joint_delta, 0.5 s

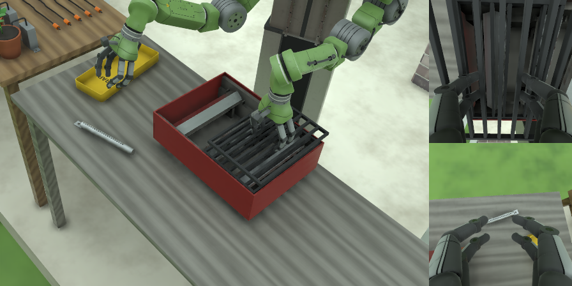R joints 36 -30 65 81 147 105 -132, 448 -469 231, 39 -29 -87, -47 -88 8, 41, tips 18 -29 147, 18 28 146, -18 29 146, -18 -28 146. L joints -23 -28 86 49 130 135 -142, 435 45 206, 0 -1 -100, -41 -91 1, 67, tips 18 41 146, 18 -42 147, -18 -42 147, -18 41 146. Torso joints 807. Base. Camera 1490 209 1263, -66 -20 -73, -37 92 8

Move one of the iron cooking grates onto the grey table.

R501499499501501499500501t500500500i500501500m500501500r500499500 L681558504427511477333485t500464489i500552480m500552480r500449480
